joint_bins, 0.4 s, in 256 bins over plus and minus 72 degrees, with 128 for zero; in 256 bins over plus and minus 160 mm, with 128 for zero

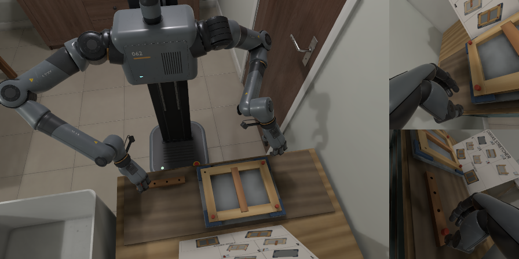R joints 55 74 -86 117 -143 30 -145, 437 -143 67, 12 -10 -99, 69 73 1, 27, tips 17 25 123, 26 69 125, 6 68 125, -15 69 121. L joints -35 51 -1 134 9 -71 56, 365 425 121, -10 11 -99, -88 -48 4, 27, tips 16 -25 124, 25 -68 125, 6 -69 124, -15 -69 121. Torso joints 684. Base. Camera 808 78 1065, -52 3 -85, 10 99 -3

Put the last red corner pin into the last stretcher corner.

125 125 128 124 124 127 129 73 128 128 128 128 128 128 128 128 128 128 128 128 113 127 145 137 137 130 121 71 128 128 128 128 128 128 128 128 128 128 128 128 128 128 128 128
